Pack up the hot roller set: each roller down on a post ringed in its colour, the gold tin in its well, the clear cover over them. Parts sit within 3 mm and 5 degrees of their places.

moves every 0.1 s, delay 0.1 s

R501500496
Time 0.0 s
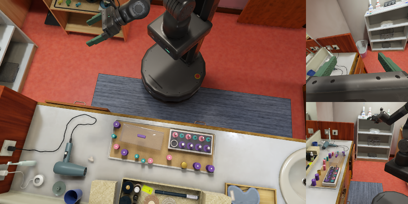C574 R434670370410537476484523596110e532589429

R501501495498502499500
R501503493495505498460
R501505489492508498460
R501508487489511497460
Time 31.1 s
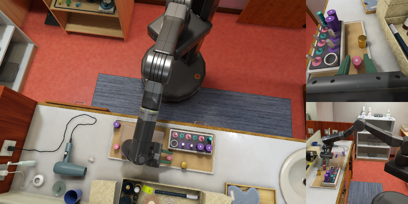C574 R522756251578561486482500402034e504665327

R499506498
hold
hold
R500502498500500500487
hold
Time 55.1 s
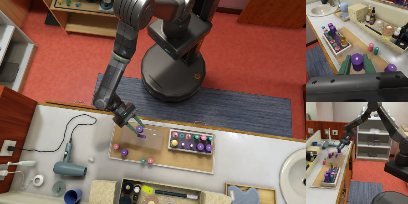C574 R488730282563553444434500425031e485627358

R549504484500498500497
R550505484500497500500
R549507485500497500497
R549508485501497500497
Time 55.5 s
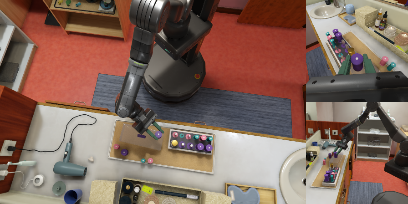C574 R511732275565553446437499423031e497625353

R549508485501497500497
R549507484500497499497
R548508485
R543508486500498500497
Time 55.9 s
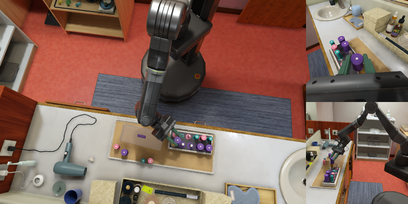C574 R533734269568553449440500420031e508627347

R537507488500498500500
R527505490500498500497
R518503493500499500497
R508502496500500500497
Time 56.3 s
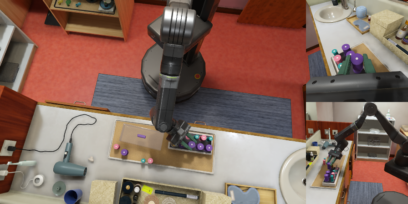C574 R547736265569553451442500418031e517629343

hold
R500502499500500500497
R500502499500500500497
hold
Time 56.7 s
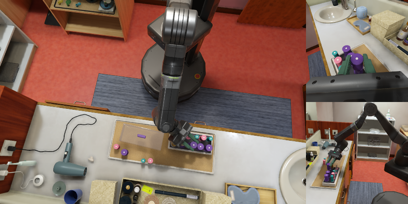C574 R549737265569553451442500419031e519629343

R500505499500500500497
R500508500500500500497
R500511499
R500512498501500500497
R500514498
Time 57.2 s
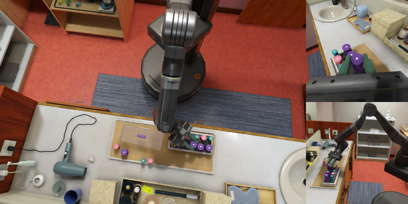C574 R549739265569553451442500419031e518631342

R500515499
R499517499
R499518499
R500514499
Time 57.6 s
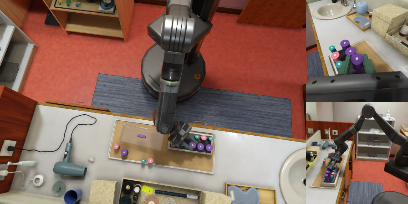C574 R549745265569553451442500419031e518635339

R500508499500500500510
R500504499500499500507
hold
R500503498
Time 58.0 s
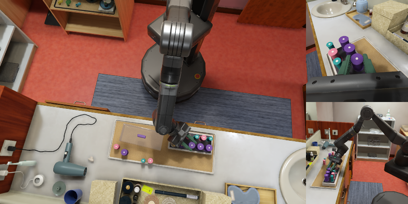C574 R549748265569553451442500418031e517637337

hold
hold
hold
hold
R500494499
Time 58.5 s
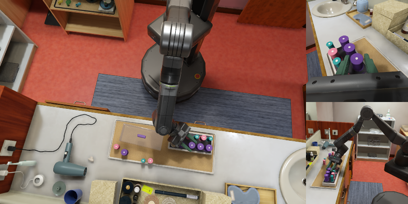C574 R549749265569553451443500418038e517638337

R499484499500501500496
R493473498501503500500
R485468498503505501500
R469475498504510502500
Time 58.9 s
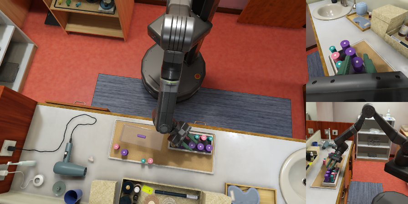C574 R548741265568553450441500419034e518632341

R455487497506515502500
R449497496507517502500
R449503497507517503500
R449507497507517503500
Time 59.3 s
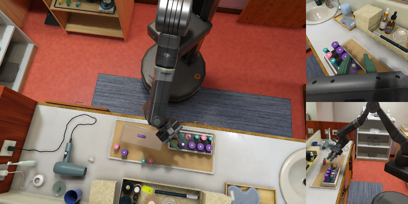C574 R530733265556560442426504433034e513624349

R448509497506517503500
R448511497506517503500
R448513497507517503500
R448514497507518503500
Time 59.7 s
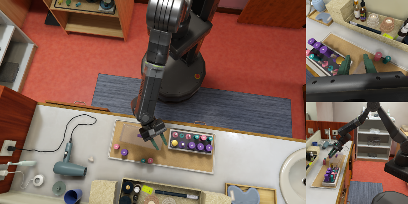C574 R507736264537567436411506455034e507623351

R449515498507518503500
R449515498507517503500
R448516498507517503500
R448517498507518503500
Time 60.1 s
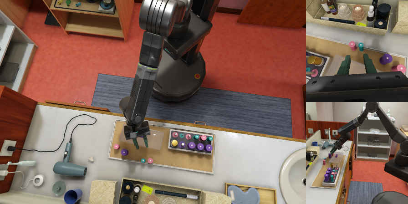C574 R484742264517575436402506480034e503626349

R449517497507517503500
R454516497506515503500
R460515498505514503500
R470511498504511502500
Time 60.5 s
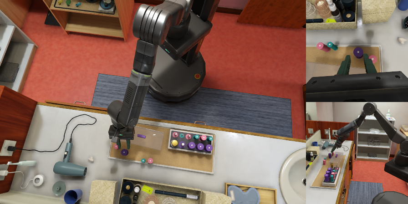C574 R462748263499582442400503506034e498633346

R481509498503507502500
R490506498
R497503498501501500500
hold
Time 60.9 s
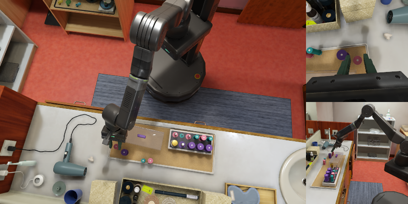C574 R453751263491584446401500517034e496637344

R501502499
R501503499
R501506498
R501510498
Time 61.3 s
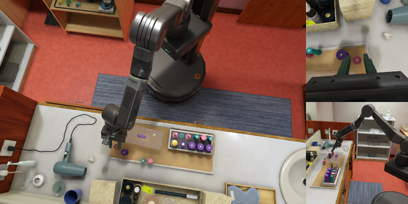C574 R452751263491584446402500518034e496637344

R501514498500500501500
R500516498
R500514499
R499509499
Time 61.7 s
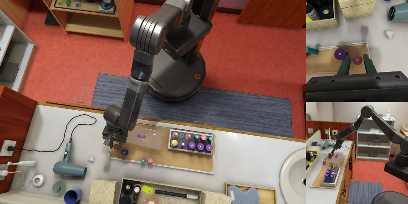C574 R453756263490584446402500518034e495640342

hold
hold
R500502498500500500488
hold
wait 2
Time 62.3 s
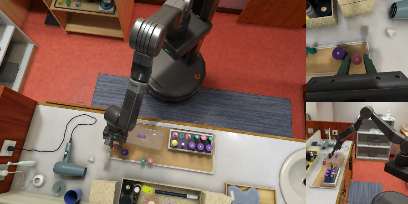C574 R453758263490584446402500518034e495641341

hold
hold
R501501498501500500496
R501494498
R500485498
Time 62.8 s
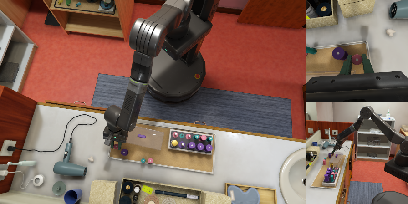C574 R453758263490584447402500518025e495641341

R502473499500499499500
R508464499500497499500
R521462501500493500500
R535467503500489500500
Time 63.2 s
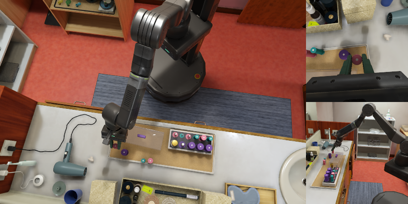C574 R454746263492584446401500516025e497633346

R544475504500486500500
R549482504501484500500
R552488505501483500500
R553492505500483499500
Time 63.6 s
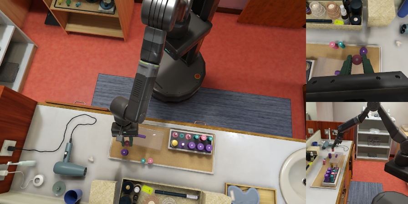C574 R473733266502584446400499495025e506622353

R554495506500483499500
R554497506501482500500
R554500506500482500500
R554502506500483499500
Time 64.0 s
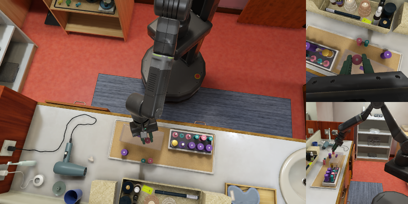C574 R497730269516584448405499469025e514616357

R553504506501483499500
R553506506501482499500
R553509506500482499500
R552511506500483500500
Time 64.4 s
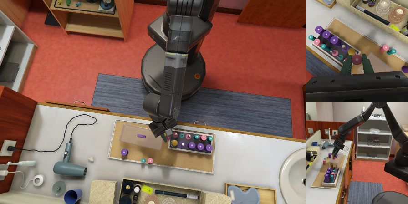C574 R521731273530584455416500445025e522615357

R547512505500485500500
R539512504500487500500
R528511503501491499500
R518509501501494499500
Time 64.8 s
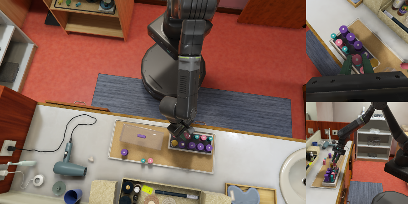C574 R541735276539584462431499427025e530616355

R509505499
hold
hold
hold
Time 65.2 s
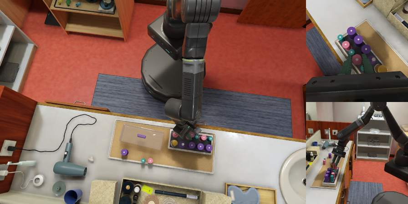C574 R546737277542584465435500424025e532618353

R499505499
R499509499
R500511499
R500512499
R500513499
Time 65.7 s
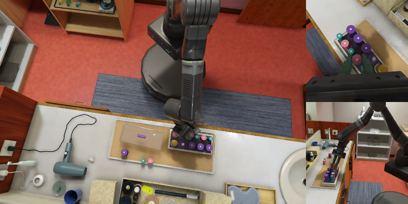C574 R546740277542584465435500424025e532619352

R500515499
R500518499
R500518499
R500514499
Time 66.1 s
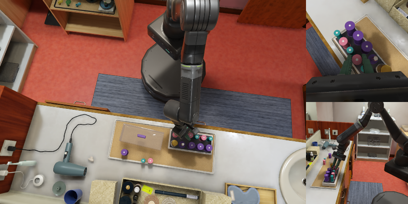C574 R546745277542584465435500424025e532622349

R500508499500500500510
R500504499500500500506
hold
hold
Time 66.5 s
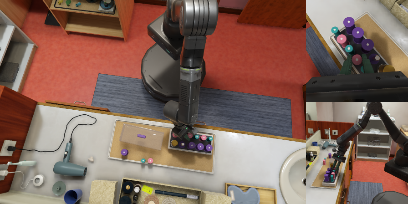C574 R546749277542584464435500424025e531624347

R500502498
hold
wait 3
R500494498
R499484498500499500511
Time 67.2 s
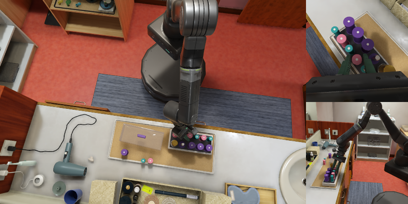C574 R546749277542584465435500424031e531624347

R493474497
R484470495499498498500
R469477490498496495500
R456489487497495494500
